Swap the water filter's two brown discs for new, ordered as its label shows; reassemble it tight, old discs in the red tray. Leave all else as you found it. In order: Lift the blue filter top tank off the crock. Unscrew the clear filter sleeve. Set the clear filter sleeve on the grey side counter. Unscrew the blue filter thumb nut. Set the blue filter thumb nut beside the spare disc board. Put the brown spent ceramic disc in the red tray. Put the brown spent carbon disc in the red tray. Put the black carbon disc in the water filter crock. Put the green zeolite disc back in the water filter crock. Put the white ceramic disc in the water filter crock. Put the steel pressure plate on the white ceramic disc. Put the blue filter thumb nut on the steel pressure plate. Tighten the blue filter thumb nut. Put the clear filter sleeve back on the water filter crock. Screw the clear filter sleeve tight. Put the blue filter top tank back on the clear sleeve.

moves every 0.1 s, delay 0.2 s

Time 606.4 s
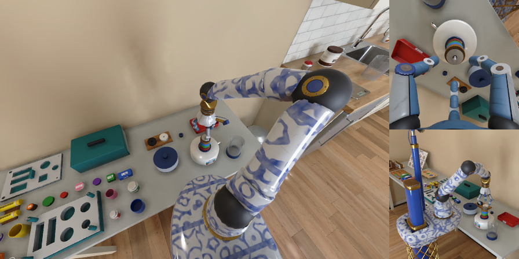C553 R514653364500600501420500440067t500459646i536520646m464521646e564551312 E483553

hold
hold
hold
R500508500
R501517500
R501524500
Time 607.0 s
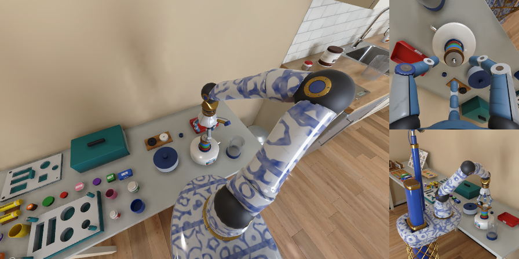C553 R514654363500600501420500440067t500459646i536520646m464521646e564552312 E483553

R500526499
R499522499
R500515500500500500500
R500508500
hold
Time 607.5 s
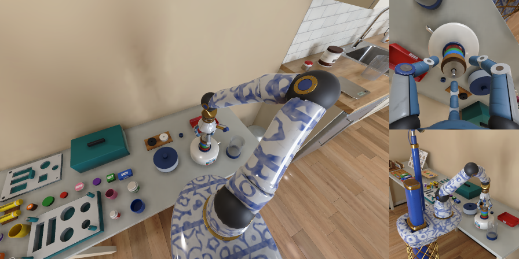C553 R514665363500600500420500440067t500459646i536520646m464521646e564556318 E483553

hold
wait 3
Rt500503500i498499500m502499500
Rt500505500i496498500m504497500
hold
Rt500505500i496498500m504497500
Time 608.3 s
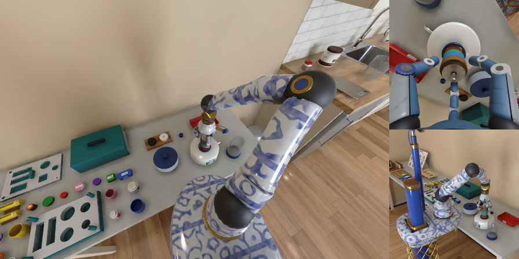C553 R514668363500600500420500440065t500460646i535520646m465521646e564557320 E483553

Rt500505500i496498500m504498500
Rt500505500i496498500m504498500
Rt500500501i496498500m504498500
Rt500499500i496498500m499500500
Rt500504499i497498499m503498499
Rt500509497i492495497m509495497
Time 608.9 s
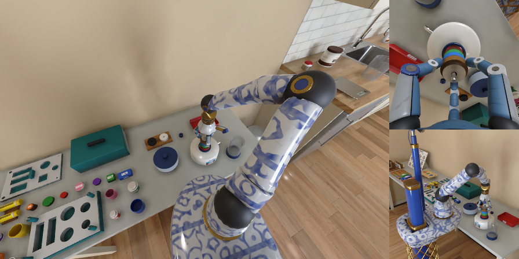C553 R514668363500600500420500440053t500465647i529517647m470517647e564557320 E483553

Rt500512496i487492495m515492495
Rt500512497i486492495m515492495
Rt500511497
hold
R501497500
R501487500
R500476500e503492487
R500468500e502490484
